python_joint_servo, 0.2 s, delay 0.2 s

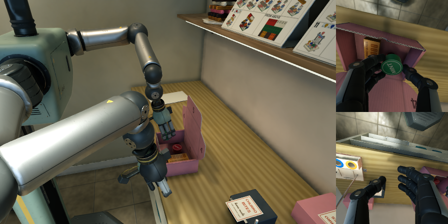R joints 102 80 -103 132 -74 -8 31, 427 -339 205, 24 9 -97, -34 94 1, 26, tips 0 -23 145, 23 21 147, 0 21 147, -23 21 146. L joints 97 13 -114 104 -69 -12 100, 512 40 127, 23 4 -97, -18 98 0, 43, tips 0 31 145, 23 -23 146, 0 -30 147, -23 -22 146. Torso joints 856. Base. Camera 363 -781 730, 16 85 -50, 98 -19 0
right.servo_j([1.772, 1.400, -1.806, 2.308, -1.295, -0.134, 0.540])
right.gripper.move(0.026)
right.move_thumb(0.000, -0.023, 0.145)
right.move_index(0.023, 0.021, 0.147)
right.move_middle(0.000, 0.021, 0.147)
right.move_ring(-0.023, 0.021, 0.146)
left.servo_j([1.694, 0.233, -1.983, 1.809, -1.206, -0.208, 1.746])
left.gripper.move(0.043)
left.move_thumb(0.000, 0.031, 0.145)
left.move_index(0.023, -0.023, 0.146)
left.move_middle(0.000, -0.030, 0.147)
left.move_ring(-0.023, -0.022, 0.146)
torso.move(0.856)
base.move(0.000, 0.000, 0.000)

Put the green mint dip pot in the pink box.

right.servo_j([1.771, 1.399, -1.806, 2.306, -1.294, -0.133, 0.539])
right.move_middle(0.000, 0.020, 0.147)
left.servo_j([1.632, 0.212, -2.018, 1.749, -1.174, -0.255, 1.718])
left.gripper.move(0.028)
left.move_thumb(0.000, 0.023, 0.144)
left.move_index(0.023, -0.019, 0.145)
left.move_middle(0.000, -0.020, 0.145)
left.move_ring(-0.023, -0.021, 0.146)
